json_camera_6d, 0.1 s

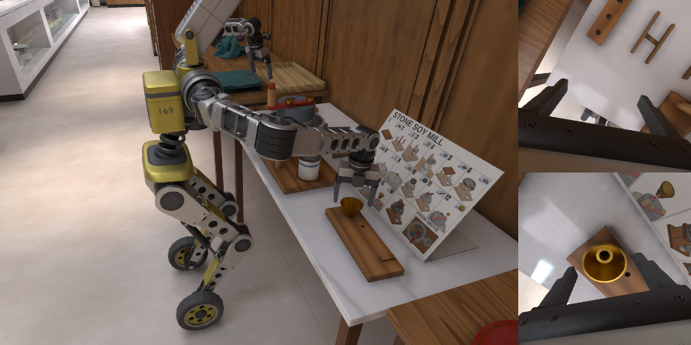R 285 83 1028, -1 84 54, 98 12 -17, 90. L 12 -449 1526, 19 73 66, 62 43 -66, 110. Base. Camera 697, 1 -84 -54
{"right": {"position": [0.285, 0.083, 1.028], "rotation": [0.204, -0.527, 0.825, 0.979, 0.119, -0.166], "gripper": 0.090}, "left": {"position": [0.012, -0.449, 1.526], "rotation": [0.762, -0.533, 0.369, 0.619, 0.428, -0.658], "gripper": 0.110}, "base": [0.000, 0.000, 0.000]}

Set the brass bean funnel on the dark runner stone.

{"right": {"position": [0.285, 0.095, 1.035], "rotation": [0.204, -0.528, 0.824, 0.979, 0.118, -0.167], "gripper": 0.090}, "left": {"position": [0.011, -0.449, 1.526], "rotation": [0.762, -0.533, 0.369, 0.619, 0.428, -0.659], "gripper": 0.110}, "base": [0.000, 0.000, 0.000]}
